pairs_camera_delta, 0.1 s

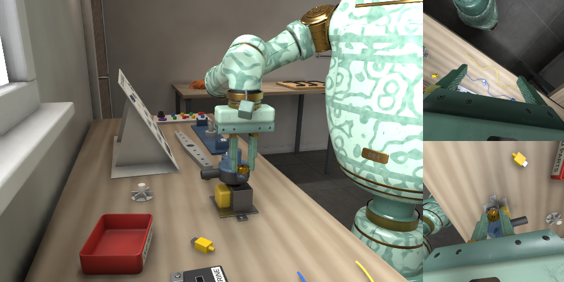R 64 48 659, 0 95 30, -99 5 -15, 25. L 379 -34 382, 0 95 31, 60 24 -76, 110. Base. Camera 366, 0 -95 -30

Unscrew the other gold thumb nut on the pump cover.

R: position x=+0 y=+2 z=-1 rotation rx=-0.3 ry=-5.6 rz=-2.1 grip=+15 | L: position x=+0 y=+0 z=+0 | base forward=+0 left=+0 turn_left=+0.0
